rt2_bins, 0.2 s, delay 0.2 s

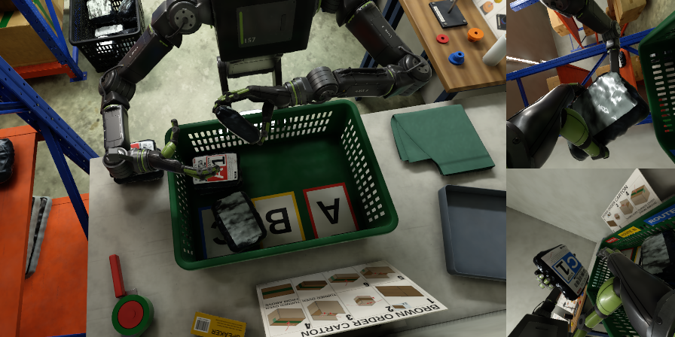R 402 -239 336, -49 85 21, 83 53 -18, 96, tips 15 -36 106, 21 130 107, 4 130 108, -13 131 105, -30 123 86. L 416 -132 400, 63 -71 -32, 67 71 -24, 96, tips 15 16 121, 21 -115 118, 4 -113 122, -13 -112 119, -28 -108 100. Base. Camera 835 -171 1087, -40 7 -91, 18 98 -1

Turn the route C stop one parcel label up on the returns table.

0 130 144 133 141 134 138 0 128 128 128 128 128 128 128 128 128 128 128 128 128 128 128 117 130 135 121 114 125 0 128 128 128 128 128 128 128 128 128 128 128 128 128 128 128 128 128 128
